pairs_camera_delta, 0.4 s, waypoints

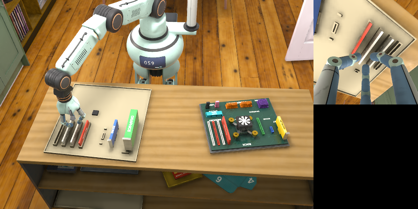R -364 73 1402, 6 67 74, -99 -4 11, 23, tips 0 -20 147, 17 10 147, -17 10 146. Base. Camera 1176, -4 -67 -74

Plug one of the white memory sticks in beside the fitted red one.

position x=-12 y=+26 z=+24 rotation rx=-0.1 ry=+1.3 rz=+2.2 grip=+1 thumb thumb_x=+0 thumb_y=+0 thumb_z=+0 index index_x=+0 index_y=+1 index_z=+1 middle middle_x=+0 middle_y=+1 middle_z=+1 | base forward=+0 left=+0 turn_left=+0.0
